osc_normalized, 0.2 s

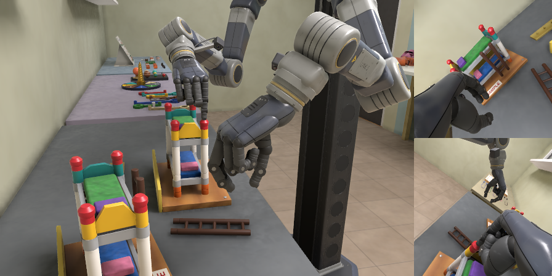R 451 174 216, -2 26 -97, 22 94 25, 0, tips 21 44 80, 17 50 125, 6 43 74, -10 40 66, -22 39 59. L 522 461 185, 0 0 -100, -96 29 0, 25, tips 15 -27 124, 23 -67 126, 7 -67 125, -10 -40 66, -21 -39 59. Base. Camera 796 897 426, -42 -85 -32, -90 44 -1

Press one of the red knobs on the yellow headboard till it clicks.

[-0.004, 0.008, 0.004, 0.000, 0.000, 0.000, 1.00, 0.000, 0.000, 0.000, -0.001, -0.007, -0.006, 0.000, 0.000, 0.000, 0.000, 0.000, 0.000, 0.000, 0.000, 0.000, -0.002, 0.001, 0.001, 0.000, 0.000, 0.000, 0.47, 0.000, 0.000, 0.000, 0.000, 0.000, 0.000, 0.000, 0.000, 0.000, 0.000, 0.000, 0.000, 0.000, 0.000, 0.000, 0.000, 0.000, 0.000]
